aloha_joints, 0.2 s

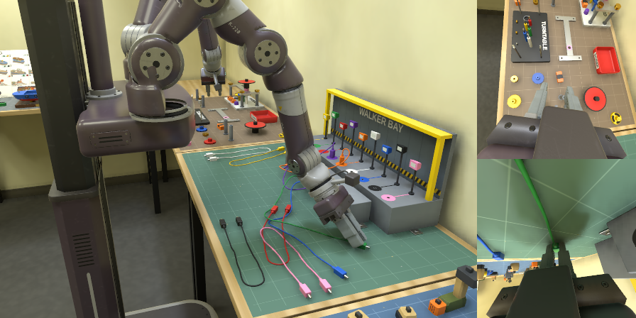R joints 6 38 83 43 61 -32 159, 473 -340 19, 42 -52 -75, 78 63 -1, 12. L joints 44 30 30 104 47 -26 -16, 346 559 186, 16 60 -78, 97 -23 3, 36. Torso joints 783. Base. Camera -3 -980 531, 26 89 -38, 96 -28 -1
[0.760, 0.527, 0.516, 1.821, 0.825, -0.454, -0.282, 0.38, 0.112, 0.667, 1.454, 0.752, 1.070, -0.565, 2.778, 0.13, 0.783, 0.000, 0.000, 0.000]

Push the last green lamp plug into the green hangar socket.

[0.760, 0.527, 0.517, 1.821, 0.824, -0.454, -0.280, 0.38, 0.111, 0.637, 1.476, 0.767, 1.058, -0.571, 2.782, 0.00, 0.783, 0.000, 0.000, 0.000]
